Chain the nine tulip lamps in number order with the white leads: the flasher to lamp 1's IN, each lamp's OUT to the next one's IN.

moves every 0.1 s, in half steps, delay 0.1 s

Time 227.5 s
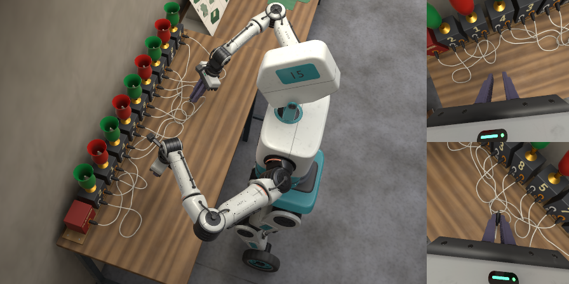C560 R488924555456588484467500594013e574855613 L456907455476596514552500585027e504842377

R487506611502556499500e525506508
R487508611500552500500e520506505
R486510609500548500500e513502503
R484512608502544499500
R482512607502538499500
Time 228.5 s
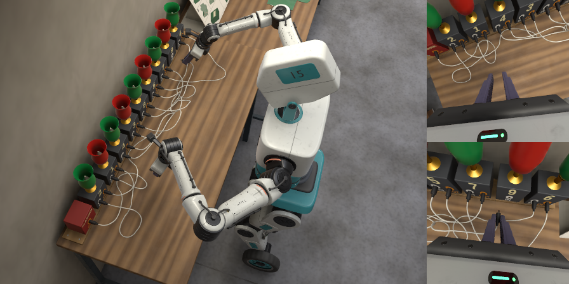C560 R476933617456589515533500594013e579859615 L456907455476596514552500585027e504842377

R466522542e469508492
R479514522e478504494
R492504508
hold
R500500500
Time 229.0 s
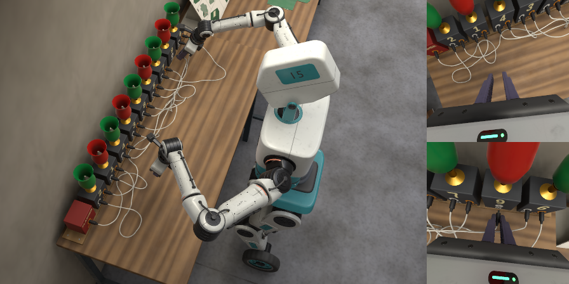C560 R471936623456588516533500594013e574860613 L456907455476596514552500585027e504842377

hold
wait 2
R490502503
R483504505
R481504505
R481500505
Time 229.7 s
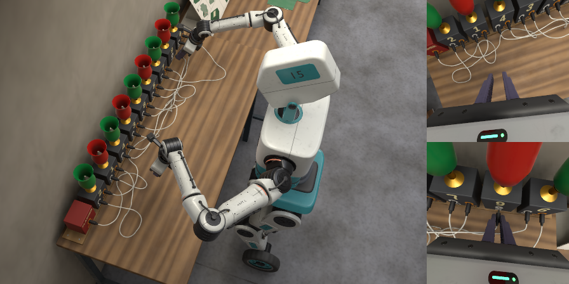C560 R469936623456588516533500594013e572861613 L456907455476596514552500585027e504842378

R483498507
R479498508
R475498509
R472498512
hold
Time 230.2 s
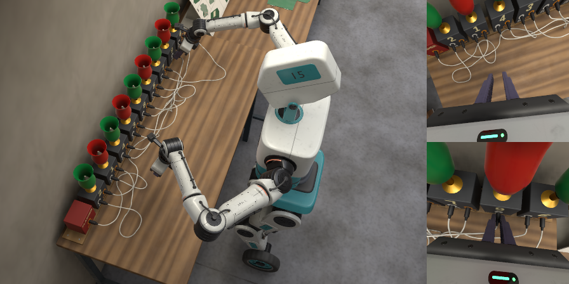C560 R466936624458589515533500594013e567861611 L457907455476596514552500585027e504842378

R481498507
R491498505
R501500502
R502500499
hold
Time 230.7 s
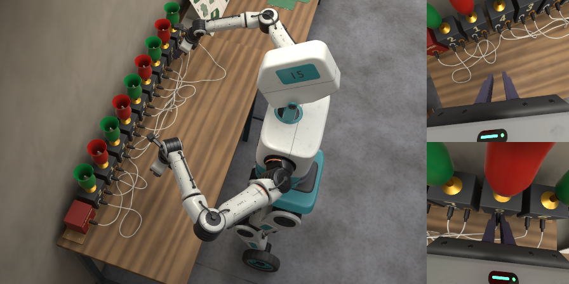C560 R465937625456589515533500594013e569862612 L456908455476596514552500585027e504842377

hold
R502498499501500502500
hold
R502498499500500500514
hold
hold
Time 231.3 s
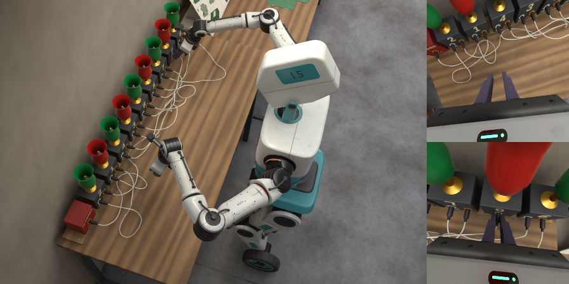C560 R465937624456588516533500594013e569862612 L456907455476596514552500585027e504842377

hold
hold
hold
R508492498
R521476492
